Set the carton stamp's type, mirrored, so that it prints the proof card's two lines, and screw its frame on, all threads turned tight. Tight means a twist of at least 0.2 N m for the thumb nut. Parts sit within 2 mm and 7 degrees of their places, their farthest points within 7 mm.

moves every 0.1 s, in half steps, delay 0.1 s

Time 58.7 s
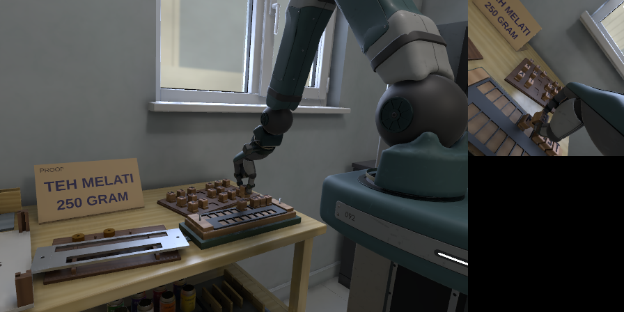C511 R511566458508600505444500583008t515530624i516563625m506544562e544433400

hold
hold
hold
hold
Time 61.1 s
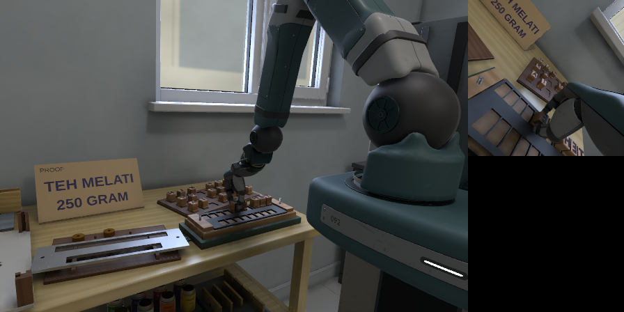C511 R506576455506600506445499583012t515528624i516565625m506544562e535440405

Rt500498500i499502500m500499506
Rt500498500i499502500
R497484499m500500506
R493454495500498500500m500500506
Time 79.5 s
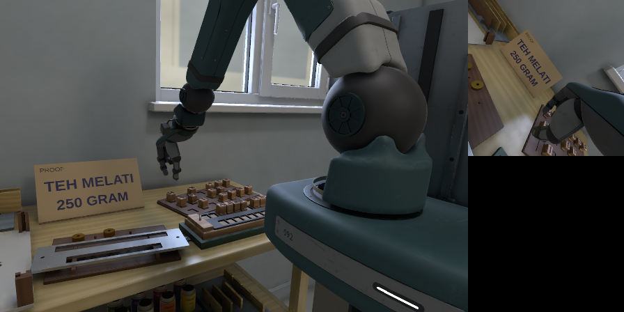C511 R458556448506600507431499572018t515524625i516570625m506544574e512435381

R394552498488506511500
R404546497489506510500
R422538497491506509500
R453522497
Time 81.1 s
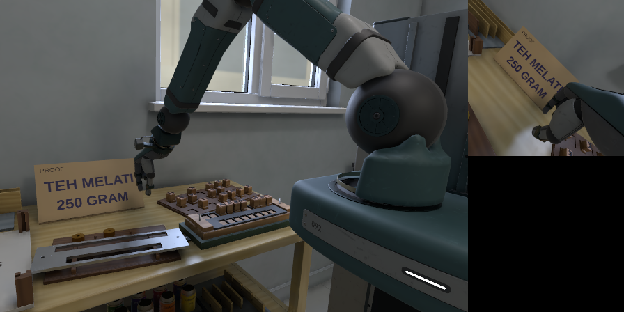C511 R444568456497600497434500575018t515524625i516570625m506544574e507450396

B437500500
B432500500
B428500500
B427500500
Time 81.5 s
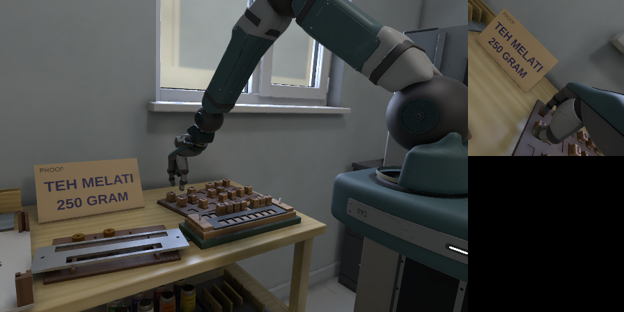C511 R469568473497600497434500575018t515524625i516570625m506544574e533450414

B426500501
B427500501
B429500500
B433500500
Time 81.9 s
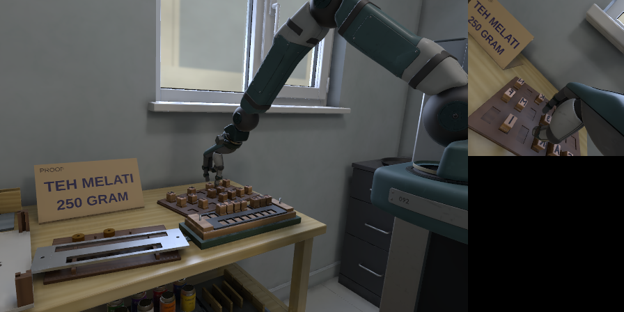C511 R493568490496600497434500575018t515524625i516570625m506544574e558450431

B437500500
B443500500
B450500500
B459500500
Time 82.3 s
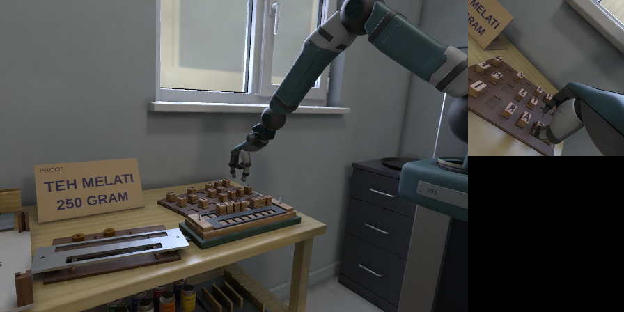C511 R511568502496600497434500575018t515524625i516570625m506544574e574450441

B468500500
B477500500
B487500500
hold
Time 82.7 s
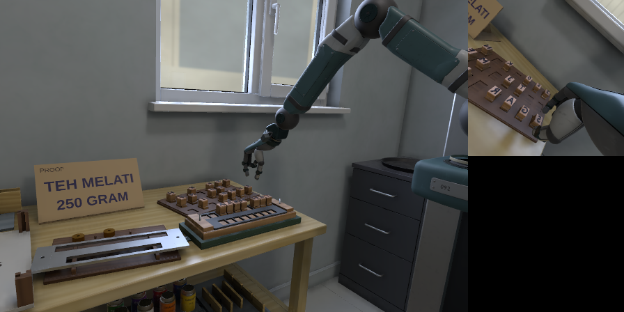C511 R521568509496600497434500575018t515524625i516570625m506544574e585450449

hold
hold
hold
hold
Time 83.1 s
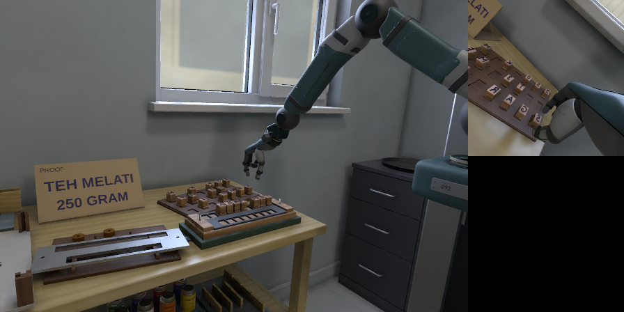C511 R521568509497600497434500575018t515524625i516570625m506544574e586450450

hold
R466500499500496500500
R433500501500492500500
R405502499500488500500
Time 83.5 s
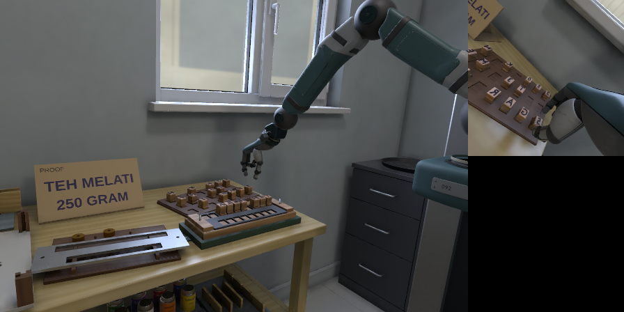C511 R517568509496600497433500574018t515524625i516570625m506544574e585451450

R399502500500488500500
R405502499501490502500
R420502498501492502500
R452500498
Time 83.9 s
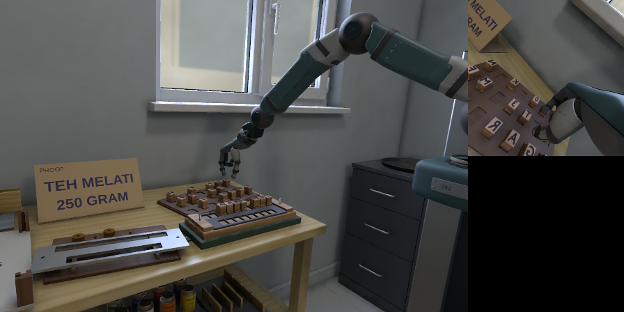C511 R498569509497600496427500569018t515524625i516570625m506544574e577460450

hold
hold
hold
R499528498
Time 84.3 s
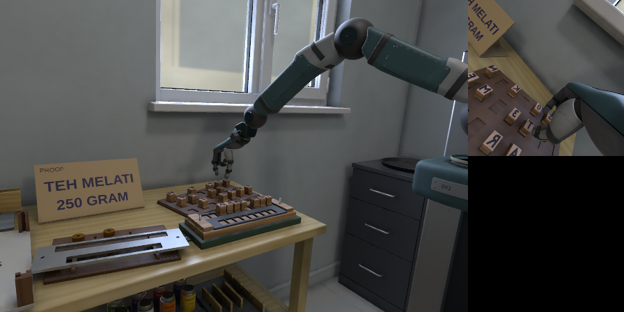C511 R494569509497600496426500568018t515524625i516570625m506544574e574463450

R498554496500498500500
R497564495
R496552497t500502500
R499536498t500501500i499499500
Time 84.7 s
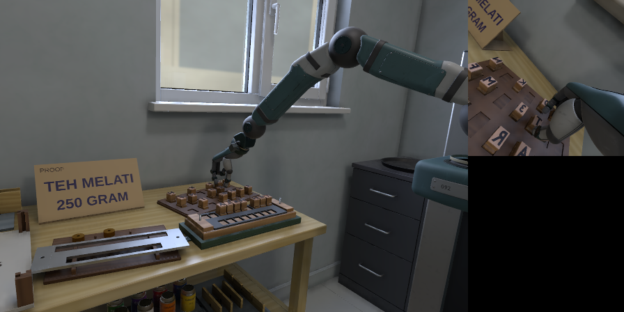C511 R493578509497600496426500567018t515524625i516570625m506544574e572468452

R500520500t500506500i499496500
R500510500t500506500i500495500
R500504500t500506500i500495500
R500502500t500504500i500495500
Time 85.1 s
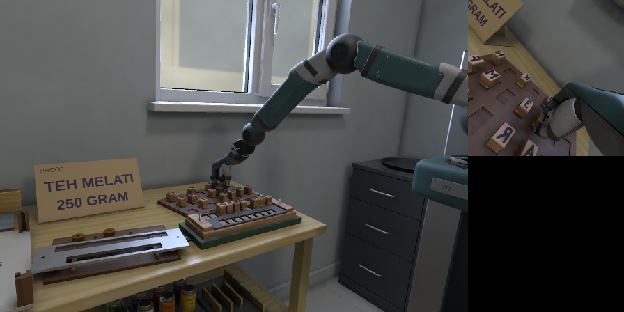C511 R493583508497600496426500567011t515529625i515566625m506544574e571472452

Rt500502499i500498499
Rt501506498i501495498m500500498
Rt501510497i501492498m500500497
R500498500t501510497i501491498
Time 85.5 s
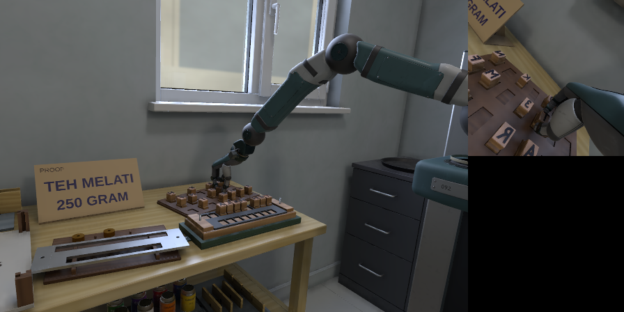C511 R493583508497600496426500567008t515531624i516564625m506544574e571472453

R500492500m500500497
R500482500t500510497i501491497m500500497
R502458499m500500497
R505434497m500500497
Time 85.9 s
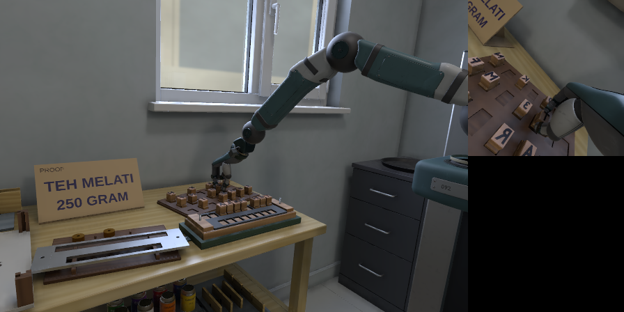C511 R493580508497600496426500567007t515532624i515564625m506544570e571471452

R525424492498504501500
R552430482498506501500m500500497
R578456473496510502500
R592482469496512502500t501509498m500500497
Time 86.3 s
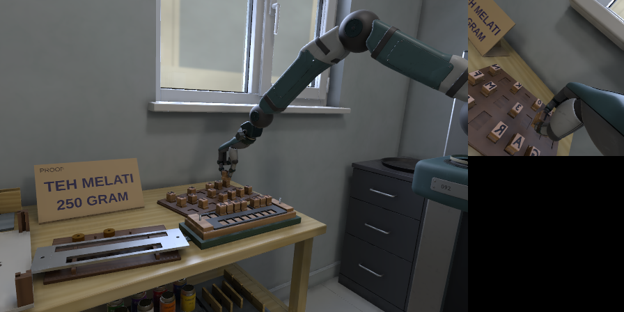C511 R500566506496600496428500569007t515532624i515564625m506544566e576459449

R587500469496512502500
R573502476496510502500m500501498
R545502486
hold
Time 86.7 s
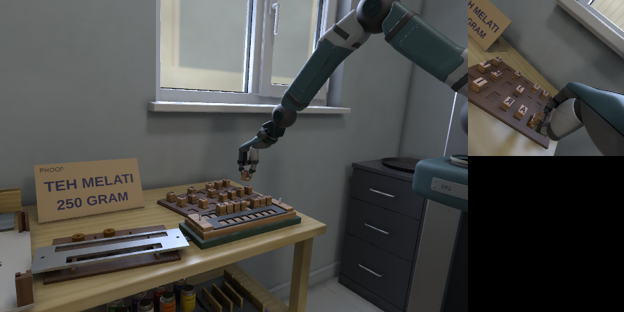C511 R517566500493600494434500575008t515532624i515564625m506545564e585447445

R500500500499500498500
hold
hold
hold
B506500500
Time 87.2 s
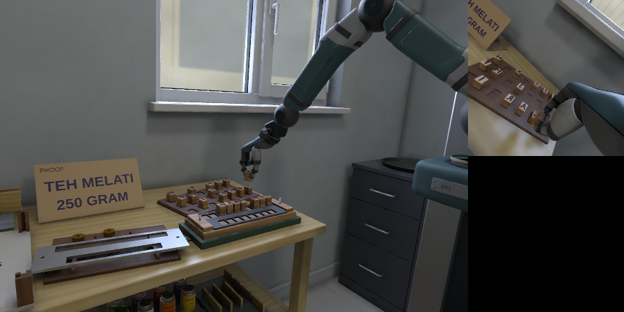C511 R517566500494600494434501575008t515532624i515564625m506545563e585447445

B517500500
R499500498 B531500500
B542500500
B552500500
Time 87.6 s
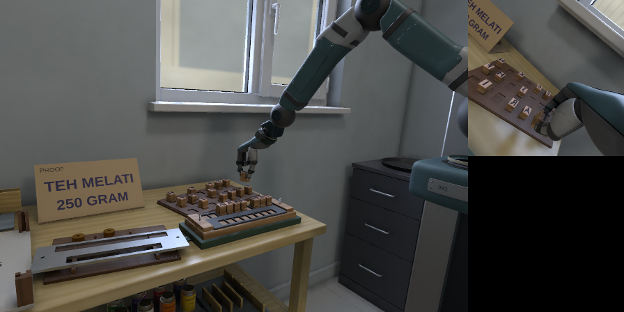C511 R512566496494600494434501575008t515532624i515564625m506545563e580447442

B560500500
B566500500
B569500500
B569500500
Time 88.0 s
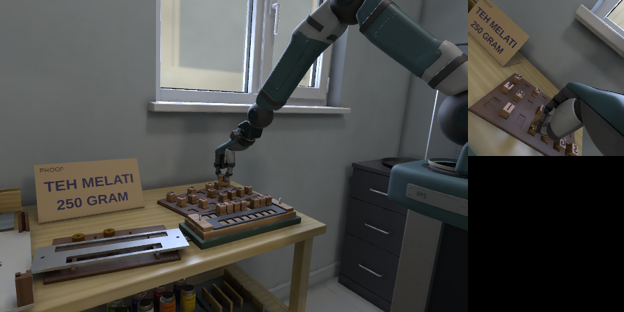C511 R490566481494600494434501575008t515532624i515564625m506545563e555447425

B567500500
B563500500
B556500500
B547500500
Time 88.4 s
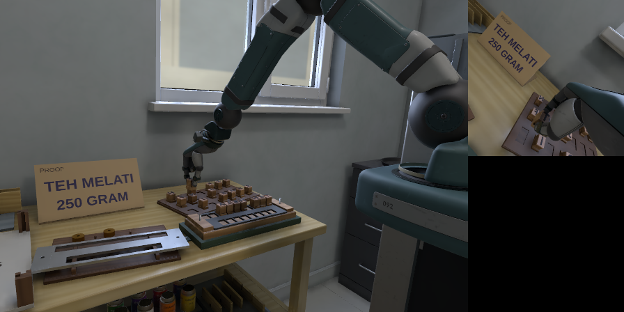C511 R470566468494600494434501575008t515532624i515564625m506545563e539447413

B536500500
B523500500
B510500500
hold
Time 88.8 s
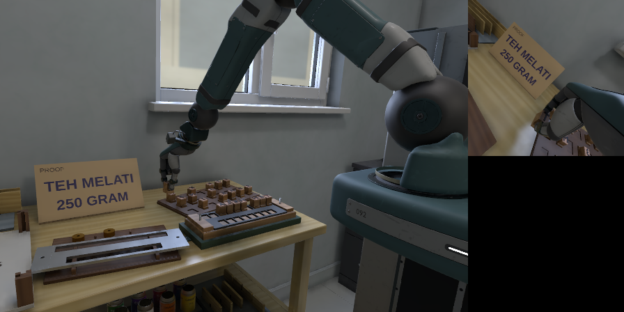C511 R457566459494600494434501575008t515532624i515564625m506545563e526447404

hold
hold
hold
hold
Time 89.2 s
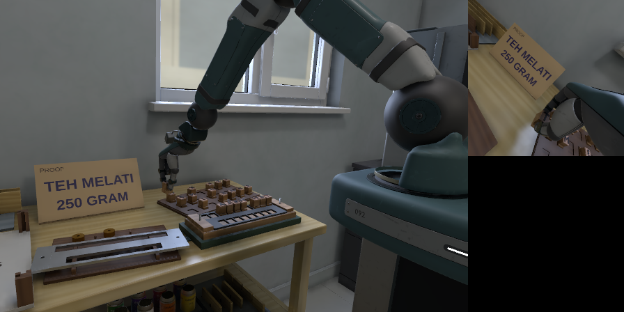C511 R457566458494600494434501575008t515532624i515564625m506545563e525447404

hold
R529500490500502500500
R558500477500504500500
R583498469500506500500
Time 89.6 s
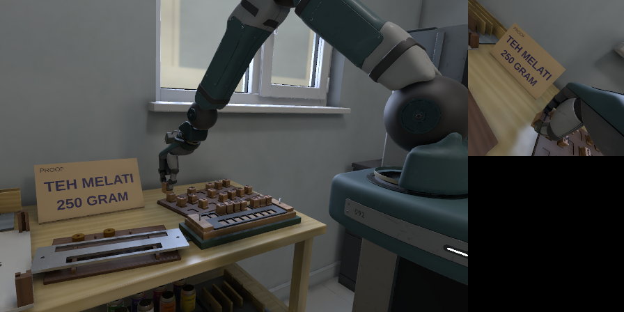C511 R459566458494600494434501575008t515532624i515564625m506545563e526446404

R591498467500508500500
R594500465500510500500
R594502465500510500500
R591500467499510498500
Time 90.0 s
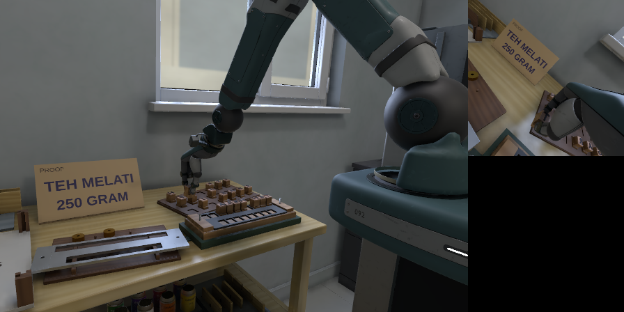C511 R476565451493600494438500579008t515532624i515564625m506545563e534439400

R580500472499508498500
R550500483
hold
hold
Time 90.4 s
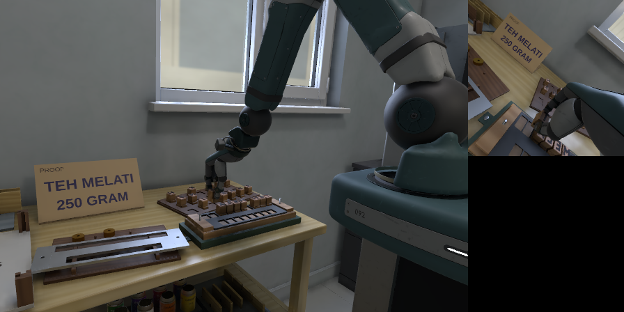C511 R492565445493600495443500582008t515532624i515564625m506545563e540434398

hold
R500518500501502502500
R499536498
R497546499
